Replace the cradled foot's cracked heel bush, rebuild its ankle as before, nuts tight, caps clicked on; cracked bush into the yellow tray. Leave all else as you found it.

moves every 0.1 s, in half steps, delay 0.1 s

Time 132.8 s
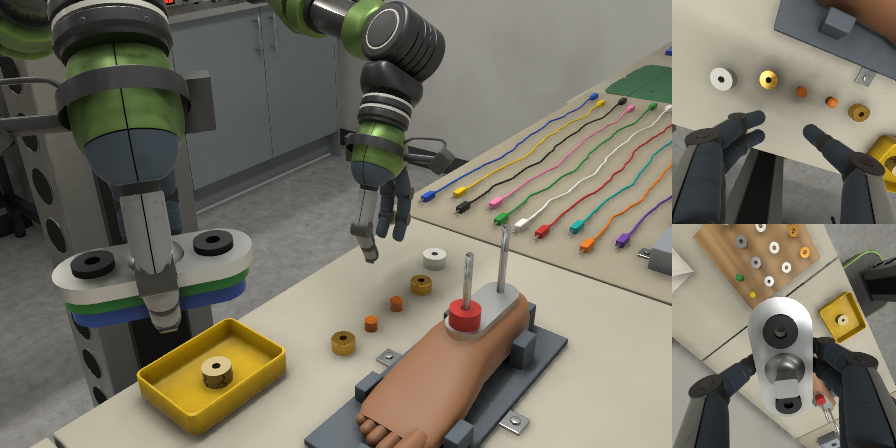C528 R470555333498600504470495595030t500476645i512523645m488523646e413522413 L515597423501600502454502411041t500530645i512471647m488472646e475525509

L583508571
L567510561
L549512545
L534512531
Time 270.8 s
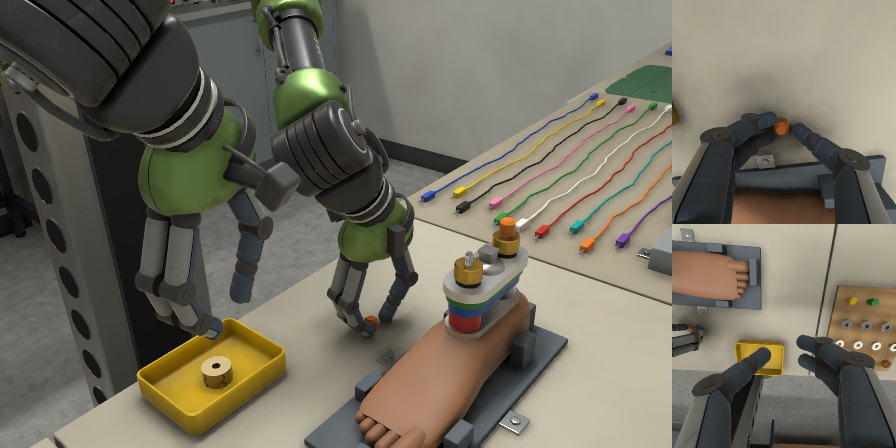C528 R475569349500600500446500416028t500477646i512522647m488523646e416520406 L507613402496600498584504554015t500516645i512485646m488485647e480511466

Lt500495499i500504499m500504499
Lt500499500i500501500m500501500
Lt500497499i500503499m500503499
Lt500501500i500500501m500500501
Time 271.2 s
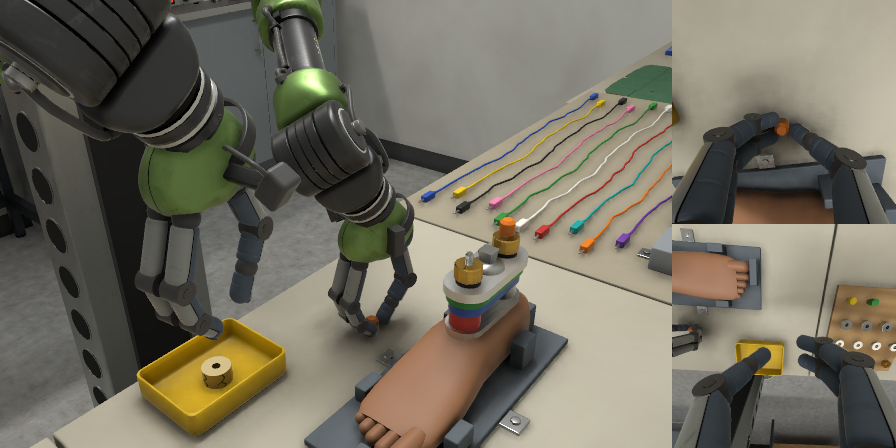C528 R475569349500600500446500416028t500477646i512522647m488523646e416520406 L507613402496600498584504554010t500514645i512486646m488487646e480511466

Lt500497499i500502499m500502499
Lt500498499
Lt500497499
Lm500501500
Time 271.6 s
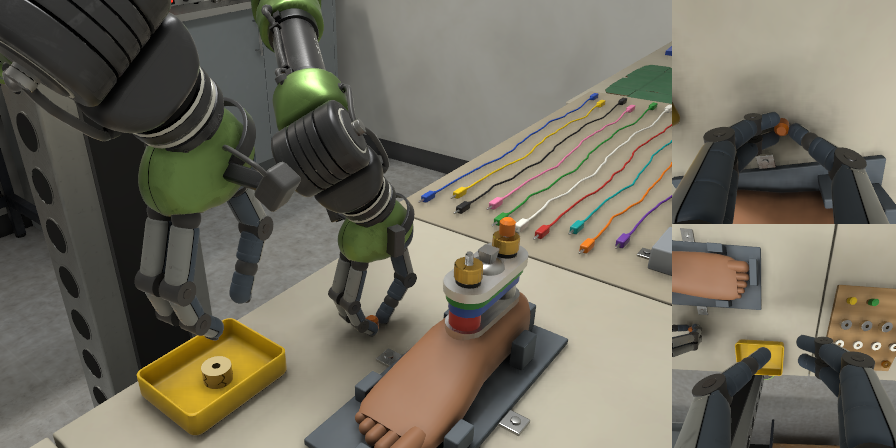C528 R475569349500600500446500416028t500477646i512522647m488523646e416520406 L507613402496600498584504554008t500513644i512487646m488488646e480511466

Li500503500
Lt500497499i500503499m500502499
Lt500496499i500504499m500503499
hold
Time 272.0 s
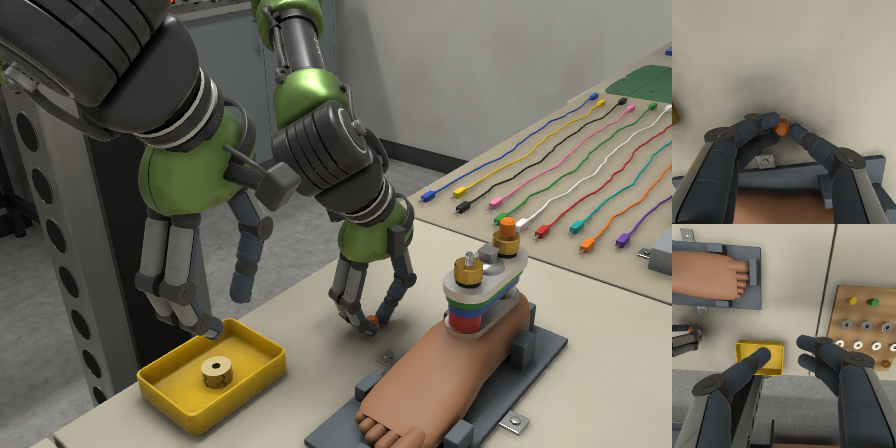C528 R475569349500600500446500416028t500477646i512522647m488523646e416520406 L507613402496600498584504554008t500513644i512487646m488489645e480511466

L498494504
L498488504
L500474504
L501456503
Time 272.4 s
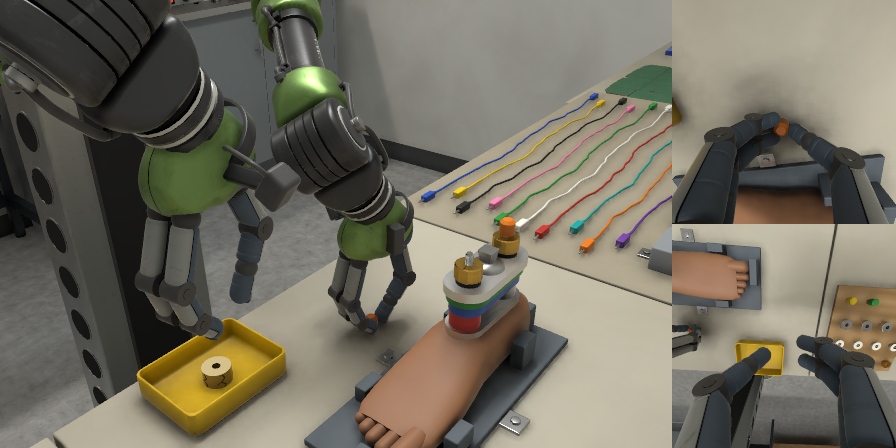C528 R475569349500600500446500416028t500477646i512522647m488523646e416520406 L507611402496600498584504554007t500512644i512487646m488489646e480512468

L501434503
L502414501500498500500
L505396498
L511384492500496500500t500495498i500505498m500503499
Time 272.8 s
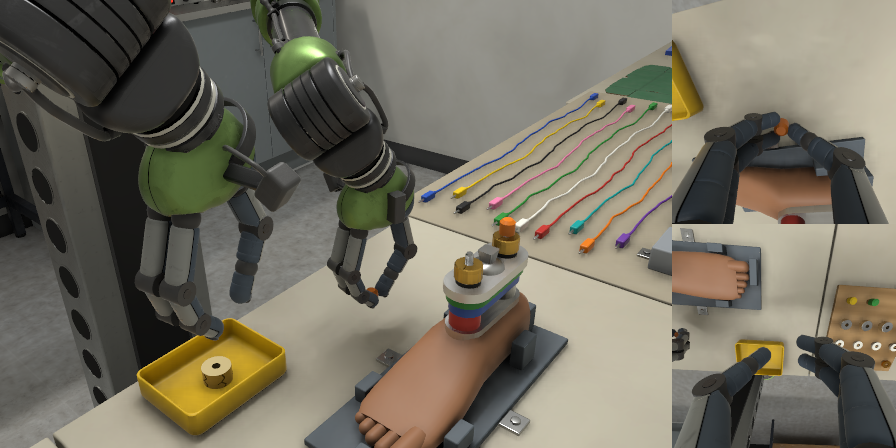C528 R475569349500600500446500416028t500477646i512522647m488523646e416520406 L507598401497600498584504554007t500512644i512487646m488489646e479516474

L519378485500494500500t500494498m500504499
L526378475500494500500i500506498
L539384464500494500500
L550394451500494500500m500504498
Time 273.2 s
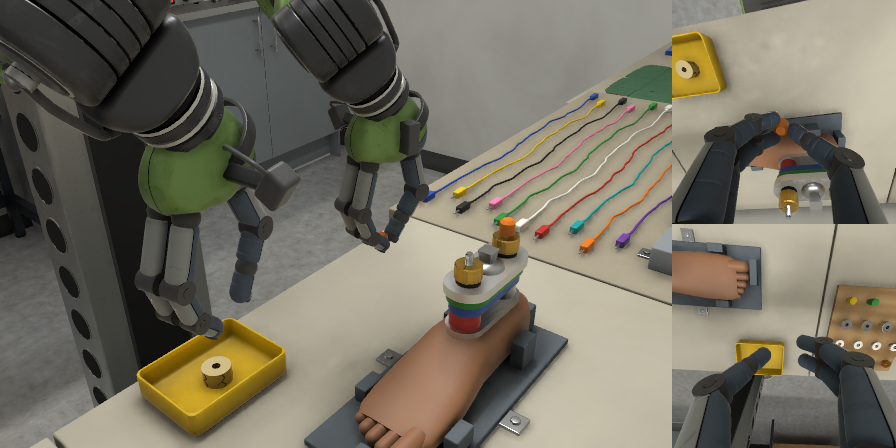C528 R475569349500600500446500416028t500477646i512522647m488523646e416520406 L511578397497600497582504557006t500511644i512487646m488490646e480515473

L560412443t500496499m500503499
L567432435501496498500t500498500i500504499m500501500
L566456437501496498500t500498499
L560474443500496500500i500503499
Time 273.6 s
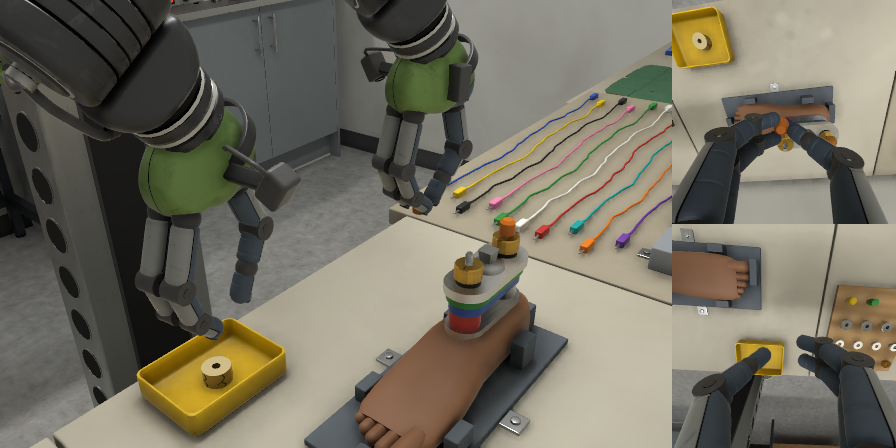C528 R475569349500600500446500416028t500477646i512522647m488523646e416520406 L522566387497600498581504559003t500510644i512490645m488491645e486507461

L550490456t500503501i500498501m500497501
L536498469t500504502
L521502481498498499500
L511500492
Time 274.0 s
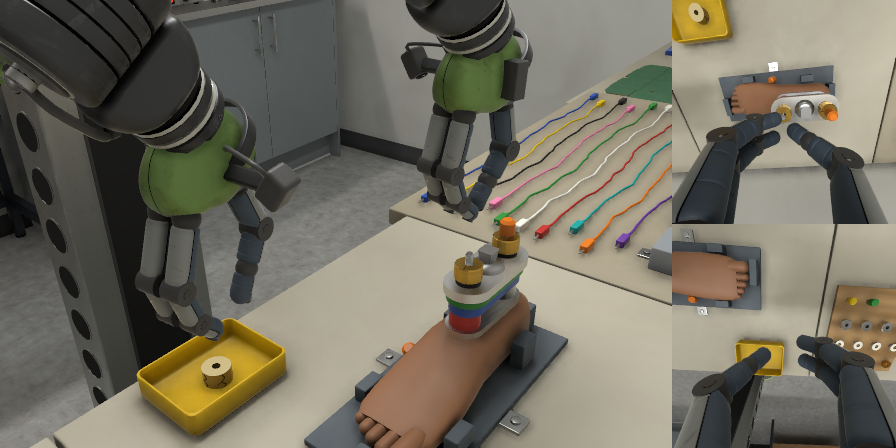C528 R475569349500600500446500416028t500477646i512522647m488523646e416520406 L529565380497600498580504560007t500513645i512488646m488489646e491500453

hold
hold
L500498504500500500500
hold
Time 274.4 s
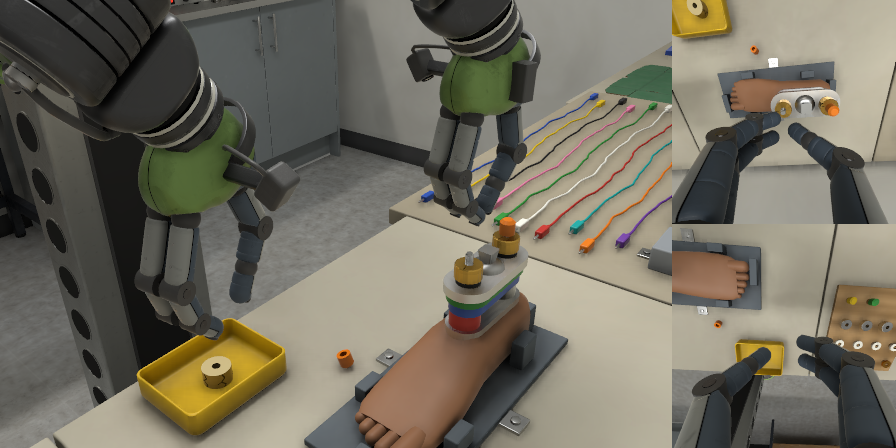C528 R475569349500600500446500416028t500477646i512522647m488523646e416520406 L530565379497600497579504561008t500513646i512488646m488488646e491499452

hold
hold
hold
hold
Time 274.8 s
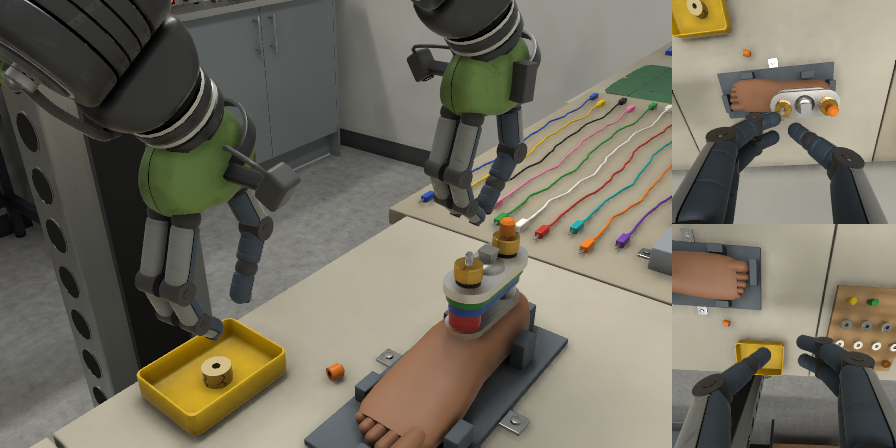C528 R475569349500600500446500416028t500477646i512522647m488523646e416520406 L530565379497600498579504561008t500513646i512488646m488488646e491499452

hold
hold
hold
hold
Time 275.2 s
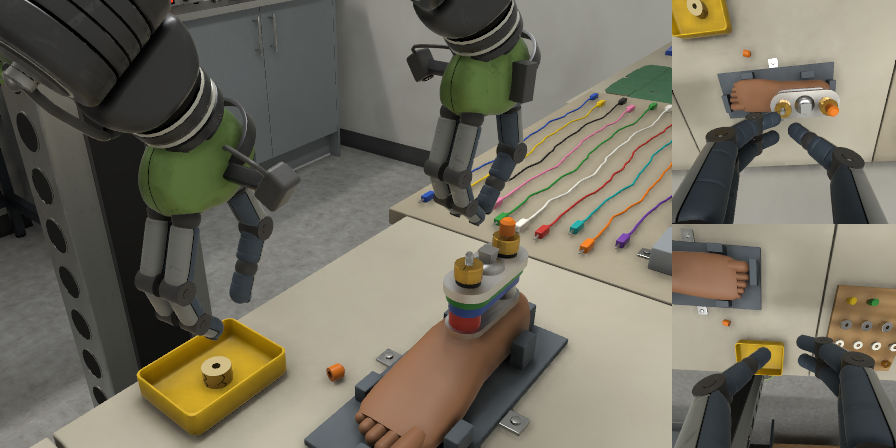C528 R475569349500600500446500416028t500477646i512522647m488523646e416520406 L530565379497600498579504561008t500513646i512488646m488488646e491499452

hold
hold
hold
hold
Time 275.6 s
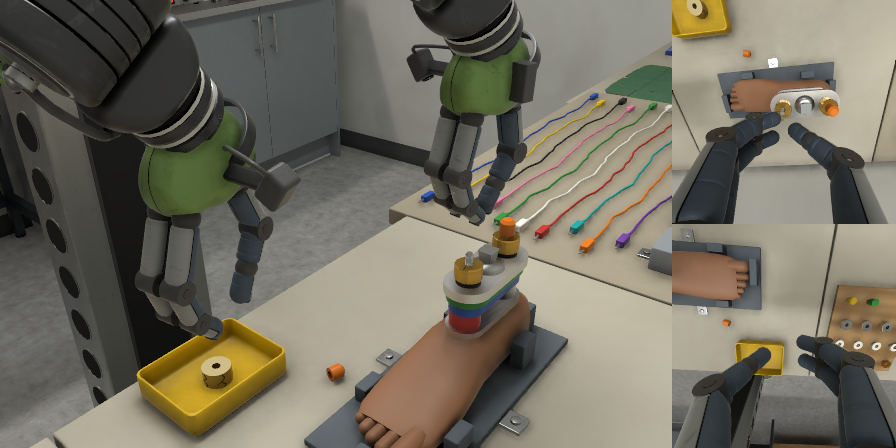C528 R475569349500600500446500416028t500477646i512522647m488523646e416520406 L530565379497600498579504561008t500513646i512488646m488488646e491499452

hold
L498500504500498500500t500501500i500499500m500499500
L492498503500486500500t500509500i500490500m500490500
L485498503498472499500t500509500
L480496503494460499500t500508500
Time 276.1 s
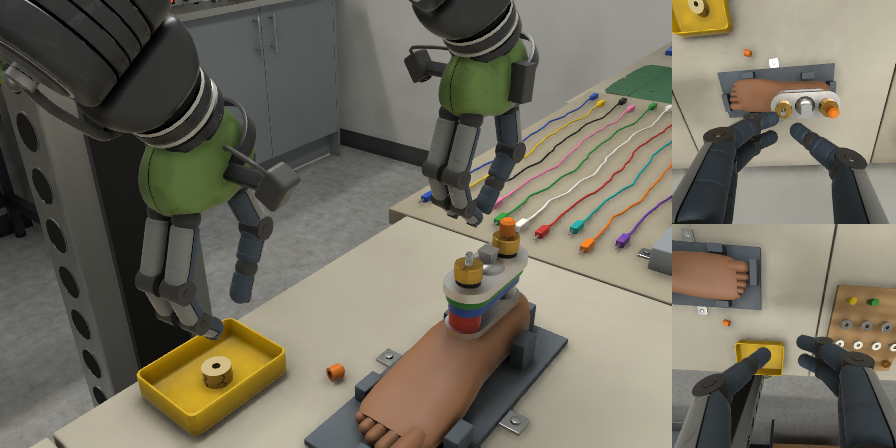C528 R475569349500600500446500416028t500477646i512522647m488523646e416520406 L529565379497600497575504566021t500519646i512482646m488482646e491498452

L478496504488456496500
L478496507482458495500
L478498509476460494500
L479500510471462496500
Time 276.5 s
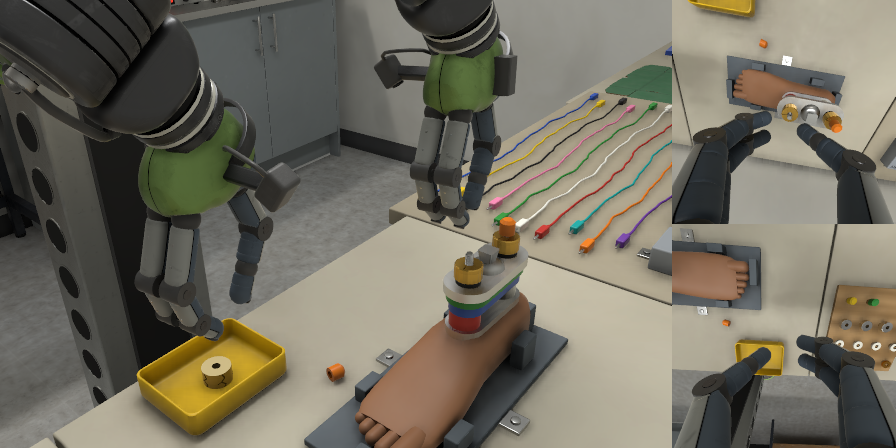C528 R475569349500600500446500416028t500477646i512522647m488523646e416520406 L525565379501599488557509582028t500523646i512478646m488478646e489501455

L480500508470462498500
L480500508470462501500
L479500505472460502500
L479502505473460504500
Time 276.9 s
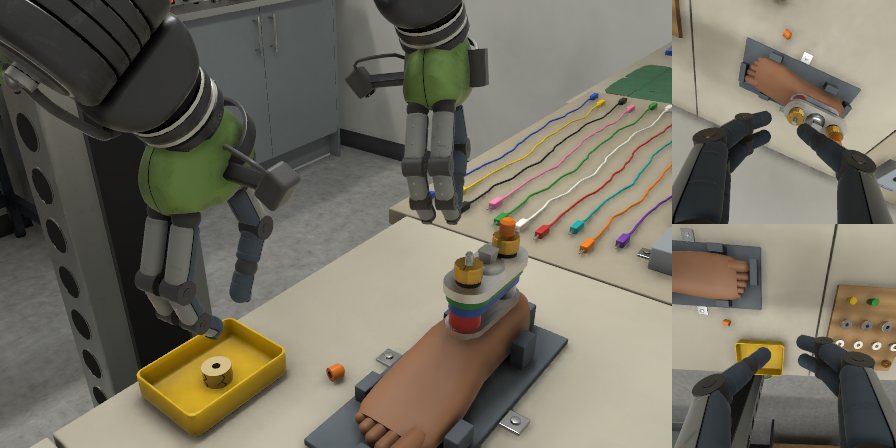C528 R475569349500600500446500416028t500477646i512522647m488523646e416520406 L522565380507596472537523590028t500523646i512478646m488478646e487508463

L478502504476458508500
L477504506478458511500
L477504506482458513500
L479506505486458515500
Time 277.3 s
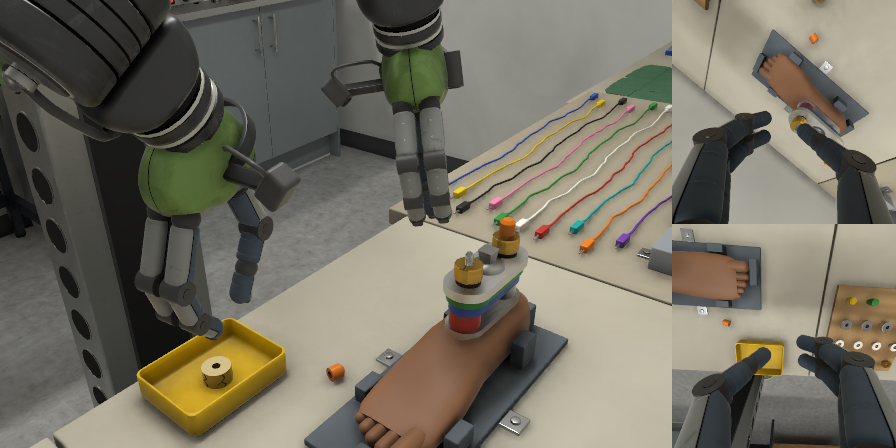C528 R475569349500600500446500416028t500477646i512522647m488523646e416520406 L518565380510592462513537592028t500523646i512478646m488478646e485512468

L479506505488458519500
L479506505492456521500
L478508504492456521500
L478508504494456521500
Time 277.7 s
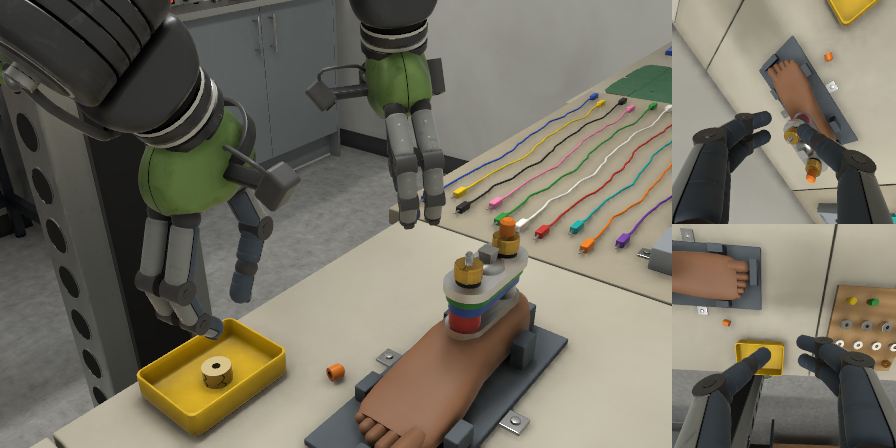C528 R475569349500600500446500416028t500477646i512522647m488523646e416520406 L515567380511591459486542590028t500523646i512478646m488478646e485513470

L478510504495458522500
L480510503497458523500
L480512503500458522500
L481512502501456521500
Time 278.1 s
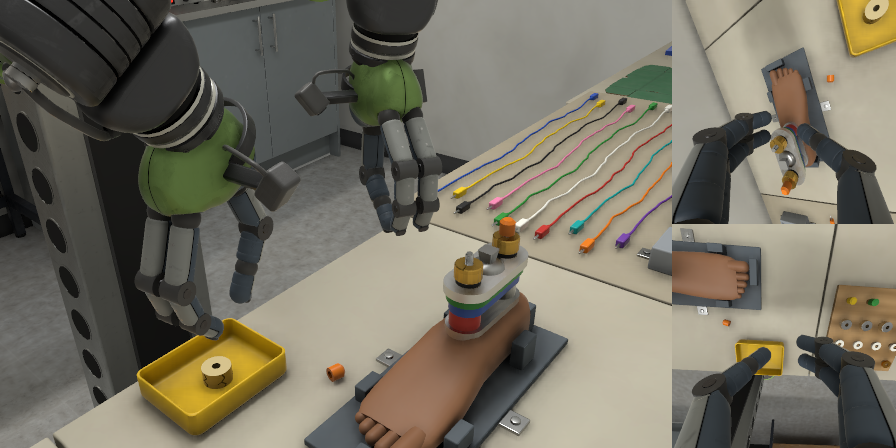C528 R475569349500600500446500416028t500477646i512522647m488523646e416520406 L511569380509591460458540582028t500523646i512478646m488478646e486513470

L483510503503456521500
L483512503507458522500
L483512503511458522500
L484512501514460521500
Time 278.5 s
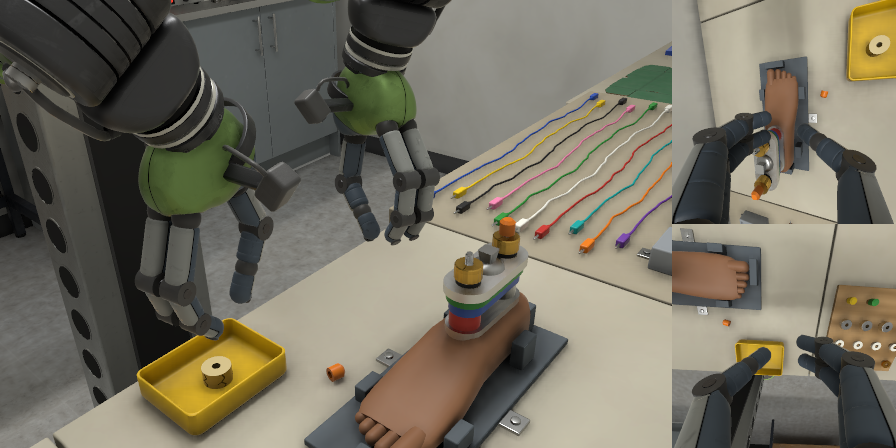C528 R475569349500600500446500416028t500477646i512522647m488523646e416520406 L508571380508594466435531569028t500523646i512478646m488478646e487512469

L486512502517460520500
L487512503520462517500
L488510501523462516500
L488512501526462515500
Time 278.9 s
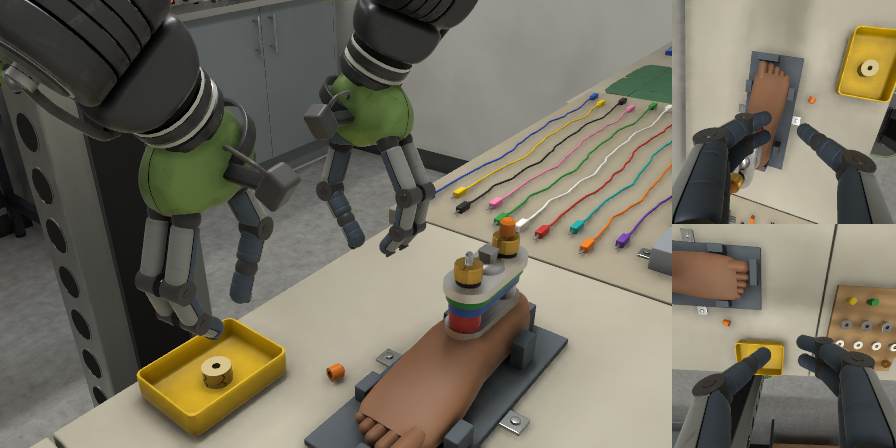C528 R475569349500600500446500416028t500477646i512522647m488523646e416520406 L506574380504597478418516555028t500523646i512478646m488478646e489509464

L488512501526462515500
L488514501525460513500
L488514501522458509500
L487516503517456506500
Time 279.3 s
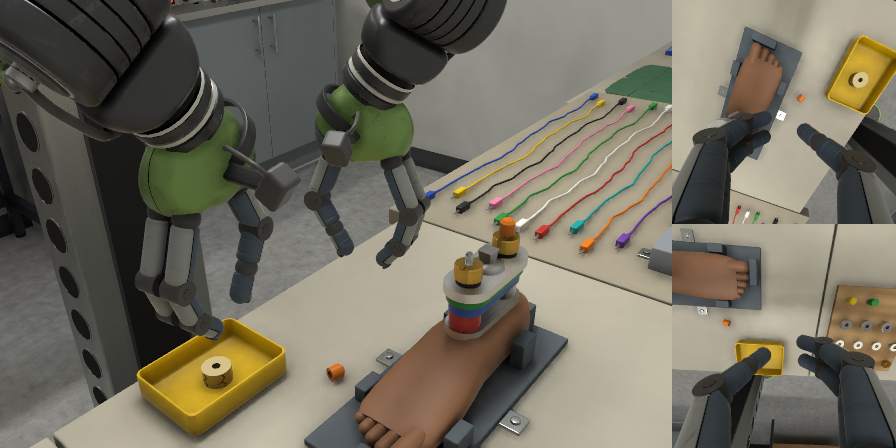C528 R475569349500600500446500416028t500477646i512522647m488523646e416520406 L504576380500600493406502535028t500523646i512478646m488478646e492503458

L487516503512454504500
L488518505505452503500
L488518505504452502500
L489520503502452501500
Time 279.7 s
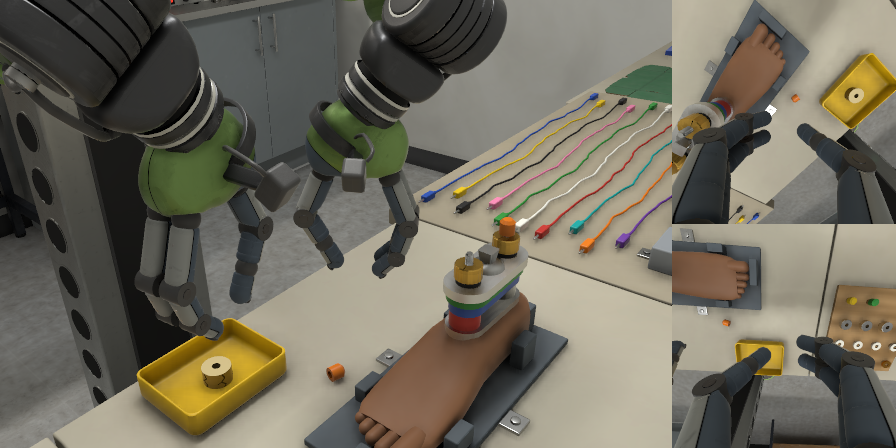C528 R475569349500600500446500416028t500477646i512522647m488523646e416520406 L502580380499600499400499508028t500523646i512478646m488478646e491504459

L490520502500452500500
L489520503500452500500
L492520503500452500500
L491520504500452500500
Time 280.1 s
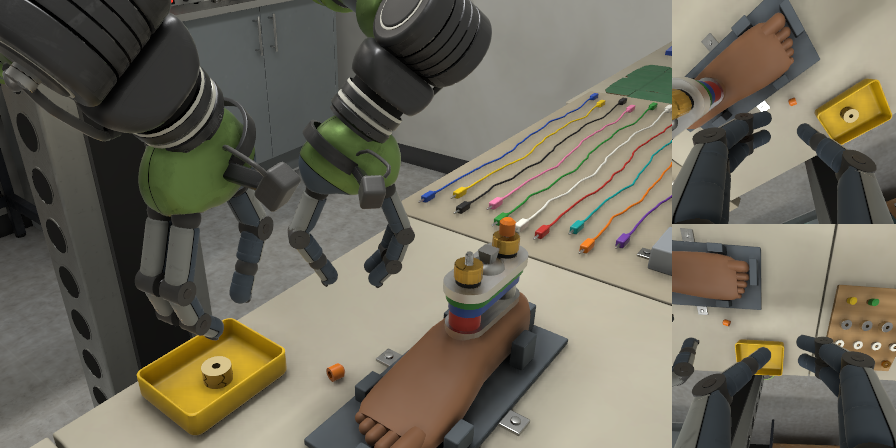C528 R475569349500600500446500416028t500477646i512522647m488523646e416520406 L500583380499600500402499480028t500523646i512478646m488478646e489508464

L492520503498452499500
L493520505498450499500
L494520504498450499500
L494522504500452500500
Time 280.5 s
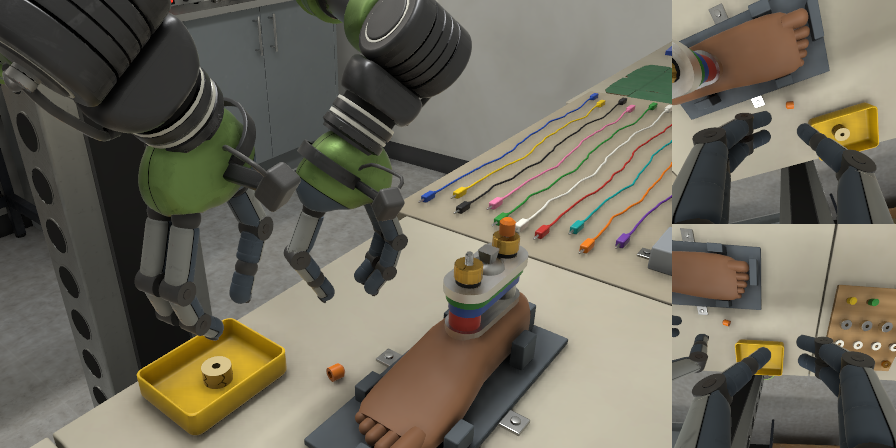C528 R475569349500600500446500416028t500477646i512522647m488523646e416520406 L499587380499600499412499453028t500523646i512478646m488478646e487512469

L494520504500454500500
L496514503500468500500
hold
hold
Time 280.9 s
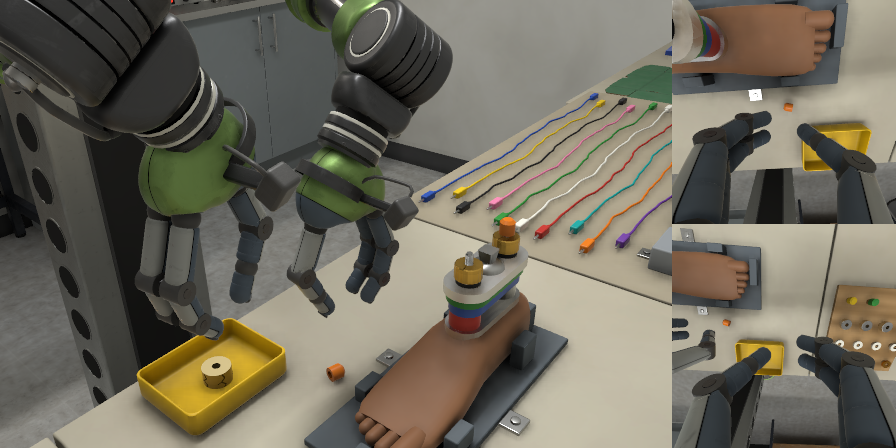C528 R475569349500600500446500416028t500477646i512522647m488523646e416520406 L498590380499600500423499436028t500523646i512478646m488478646e486514472

hold
hold
L496506503500484500500
L496514503500468500500
L495520504500456500500
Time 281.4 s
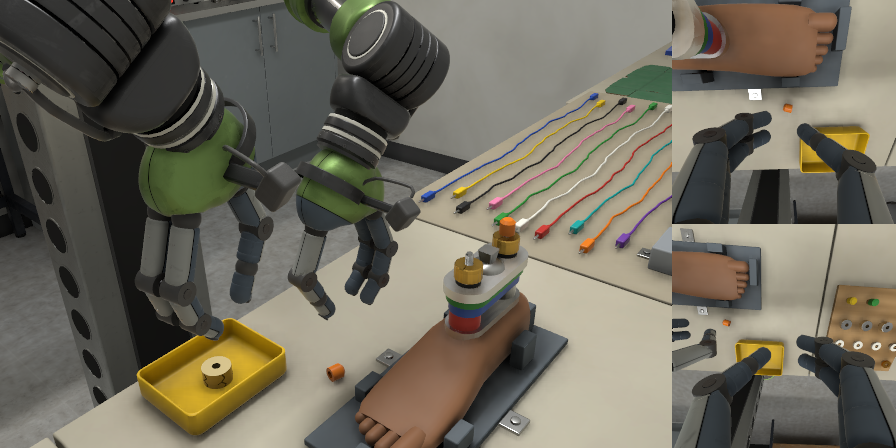C528 R475569349500600500446500416028t500477646i512522647m488523646e416520406 L498591380499600500429499430028t500523646i512478646m488478646e485514473

L495522504500452500500
L496522503498452499500
L497520501498452499500
L496522503498452499500
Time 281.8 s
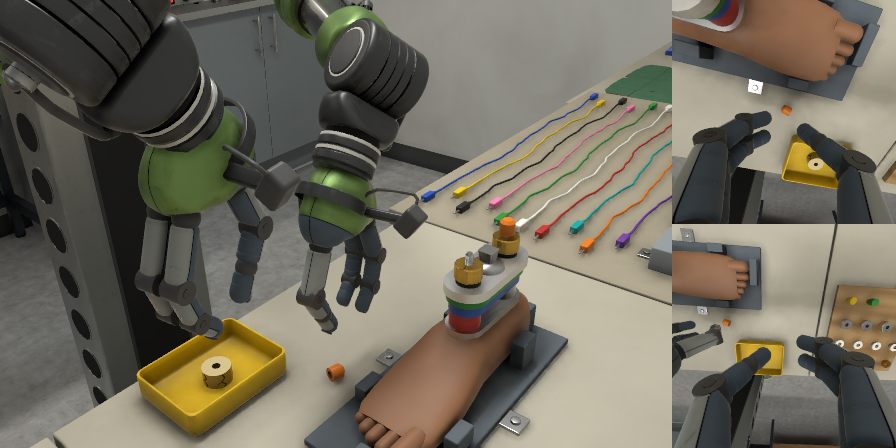C528 R475569349500600500446500416028t500477646i512522647m488523646e416520406 L498595380500600500451500413028t500523646i512478646m488478646e483516476

L496522503500450500500
L496522503500450500500
L498522504500452500500
L498522504498452499500
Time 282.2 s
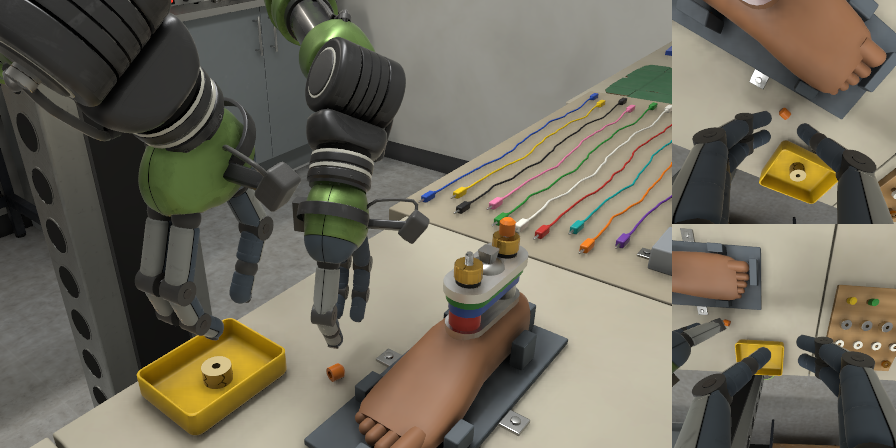C528 R475569349500600500446500416028t500477646i512522647m488523646e416520406 L497599380499600500478500403028t500523646i512478646m488478646e481517478

L498520504498454499500
L499518502498458499500
L499514502500464500500
L499510502500476500500
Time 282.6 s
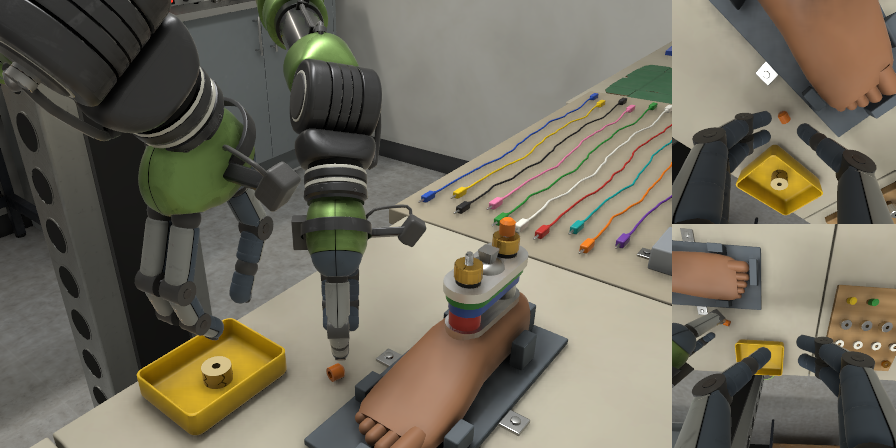C528 R475569349500600500446500416028t500477646i512522647m488523646e416520406 L497602380500600500503500400028t500523646i512478646m488478646e479517478

hold
hold
hold
hold
L500520504500498500500
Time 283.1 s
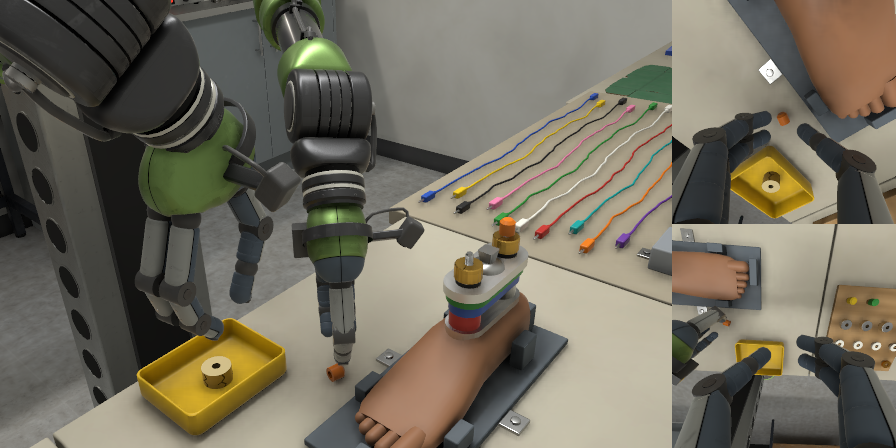C528 R475569349500600500446500416028t500477646i512522647m488523646e416520406 L497603380500600500508500400028t500523646i512478646m488478646e479517478

L500540504500496500500
L500548504
L500540504500496500500
L501526503
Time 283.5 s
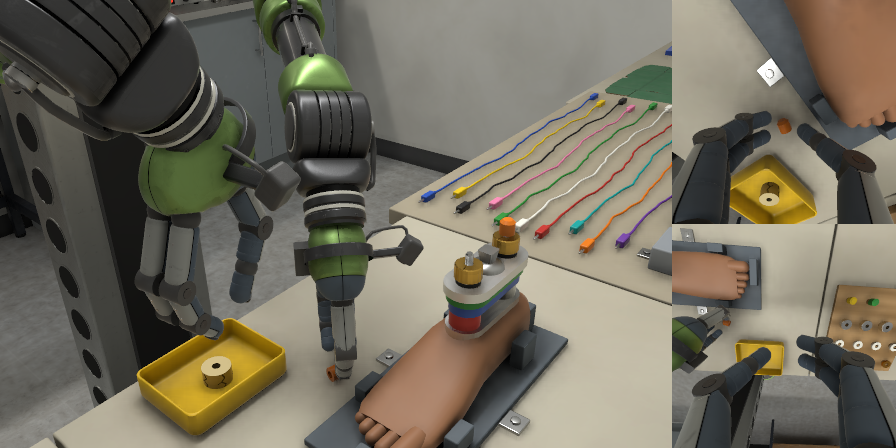C528 R475569349500600500446500416028t500477646i512522647m488523646e416520406 L497610381499600500510500401028t500523646i512478646m488478646e480516474

L500518504
L498510504
L499506502
L499502502
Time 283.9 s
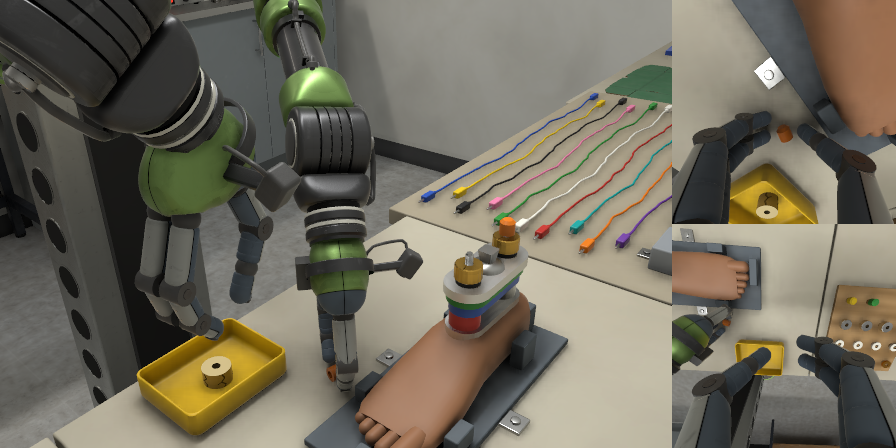C528 R475569349500600500446500416028t500477646i512522647m488523646e416520406 L497613381499600500511500401028t500523646i512478646m488478646e480515473

hold
hold
Lt500495500i500504500m500503500
Lm500504500
Lt500495500i500505500m500504500
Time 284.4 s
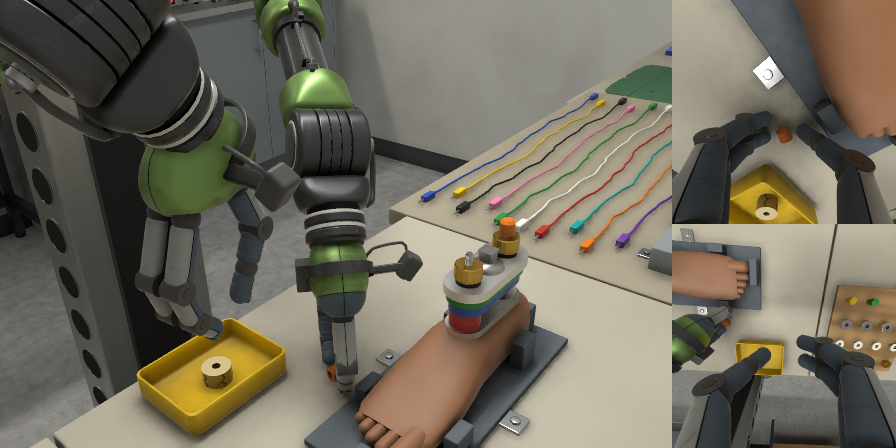C528 R475569349500600500446500416028t500477646i512522647m488523646e416520406 L497613381499600500511500401023t500520646i512480646m488480646e480515472

Lt500495500i500505500m500504500
Lt500495500i500505500m500504500
Lt500495500i500505500m500504500
Lt500495500i500505500m500504500
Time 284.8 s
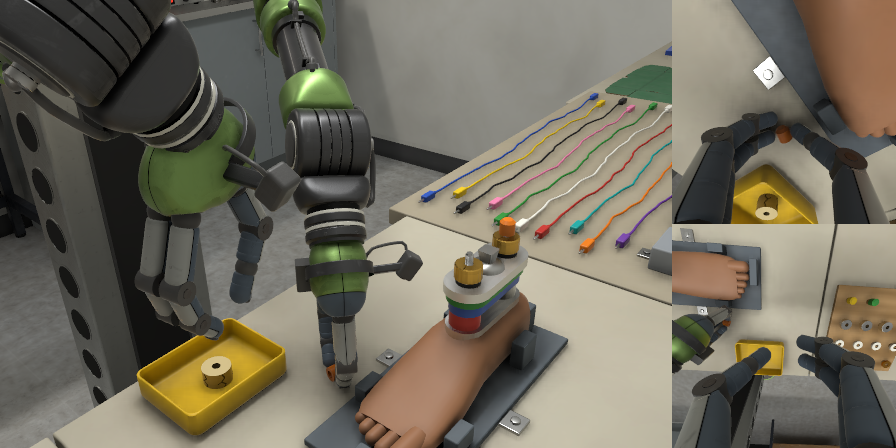C528 R475569349500600500446500416028t500477646i512522647m488523646e416520406 L497613381500600500511500401012t500514646i512486646m488485646e480515472

Lt500495500i500505500m500504500
Lt500500499i500505500m500499500
Li500505500
Lt500501499i500505500
